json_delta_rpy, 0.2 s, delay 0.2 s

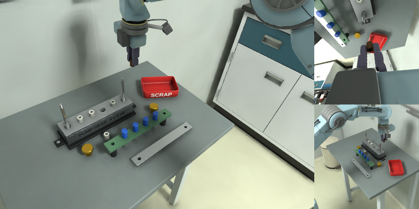R 721 14 184, 0 0 -100, 100 -10 1, 14. Camera 297 335 527, 50 -52 -69, -65 -75 8

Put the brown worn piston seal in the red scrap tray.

{"arm": {"position": {"x": 1.1, "y": -37.2, "z": -26.2}, "grip": 0.00}}
